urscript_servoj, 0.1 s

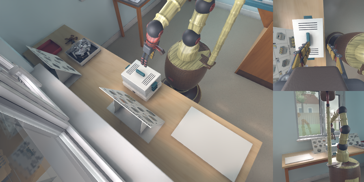R joints -3 -18 23 109 -14 66 90, 423 -42 1019, 3 -22 -98, -99 -14 0, 69. Torso joints 55. Base. Camera 851 485 1780, -25 -45 -86, -76 64 -11
servoj([-0.0466, -0.3176, 0.3965, 1.9066, -0.2442, 1.1470, 1.5721])
rq_move(123)
set_torso([0.055])
set_base([0.000, 0.000, 0.0000])

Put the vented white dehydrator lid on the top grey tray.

servoj([-0.0497, -0.3304, 0.3946, 1.9185, -0.2418, 1.1605, 1.5738])
rq_move(101)
set_base([0.000, 0.000, -0.0001])
